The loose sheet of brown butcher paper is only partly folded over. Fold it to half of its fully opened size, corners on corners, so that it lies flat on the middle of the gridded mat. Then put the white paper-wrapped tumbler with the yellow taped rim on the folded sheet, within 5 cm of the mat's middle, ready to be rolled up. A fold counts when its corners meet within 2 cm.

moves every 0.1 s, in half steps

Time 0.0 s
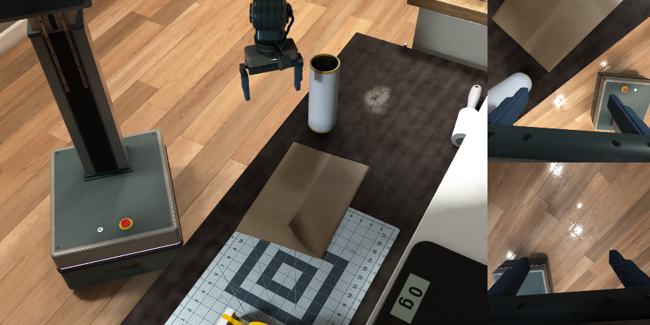C549 R274746399500600500402500479110e271724483 L503734506500600500402500479110e508703593

R498498502 L498498502500500500492
L500502496498502498500
L505508488494502495471
L513520469489506489500
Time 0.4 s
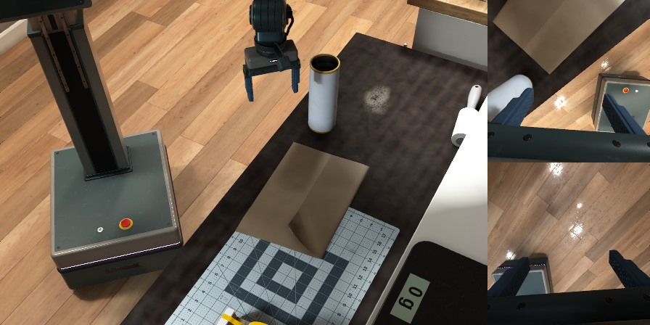C549 R273746399500600500402500479110e271724483 L503735504501600499402501480085e507704593

L521536448483510484462
L525548428478514478500
L528556416474518473474
L528556412475518470500
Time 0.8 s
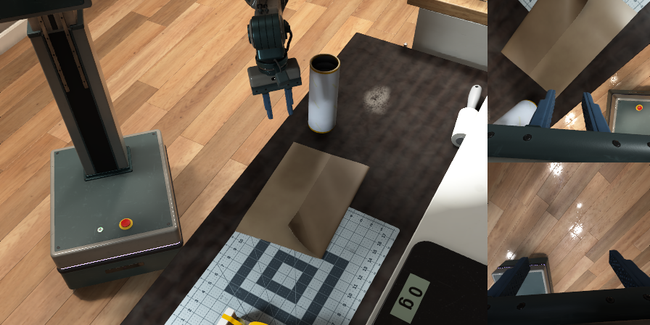C549 R274746399500600500402500479110e271724483 L508743493512598487401510487034e501715587

L526554414477520466474
L524550418481520464500
L518548419483520462487
L513544421488520461500
